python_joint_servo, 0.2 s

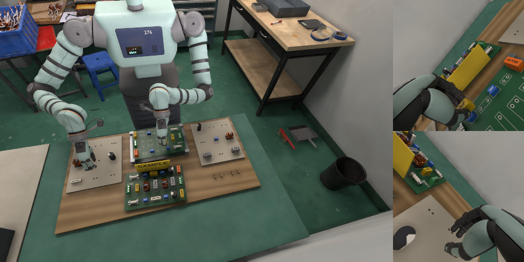R joints 25 50 -26 113 57 -90 71, 482 -269 75, 1 0 -100, 100 -2 1, 19, tips 13 23 105, 20 55 105, 5 54 105. L joints 37 12 -41 110 47 -124 92, 448 20 95, 0 2 -100, -100 7 0, 8, tips 13 -29 104, 20 -50 105, 6 -49 105. Torso joints 312. Base. Camera 897 32 757, -57 17 -80, 23 97 5
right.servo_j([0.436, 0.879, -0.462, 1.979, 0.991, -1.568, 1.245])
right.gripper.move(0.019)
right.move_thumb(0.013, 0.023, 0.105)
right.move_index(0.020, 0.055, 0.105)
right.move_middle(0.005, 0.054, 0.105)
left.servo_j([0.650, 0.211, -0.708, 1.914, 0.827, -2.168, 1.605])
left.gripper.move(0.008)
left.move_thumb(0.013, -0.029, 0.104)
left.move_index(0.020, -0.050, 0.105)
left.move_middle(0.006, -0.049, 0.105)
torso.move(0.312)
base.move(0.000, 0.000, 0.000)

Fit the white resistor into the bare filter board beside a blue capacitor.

right.servo_j([0.439, 0.932, -0.425, 1.822, 1.025, -1.391, 1.051])
right.move_middle(0.005, 0.055, 0.105)
left.servo_j([0.699, 0.215, -0.778, 1.837, 0.797, -2.074, 1.634])
left.gripper.move(0.000)
left.move_thumb(0.014, -0.039, 0.101)
left.move_index(0.019, -0.045, 0.103)
left.move_middle(0.005, -0.044, 0.103)
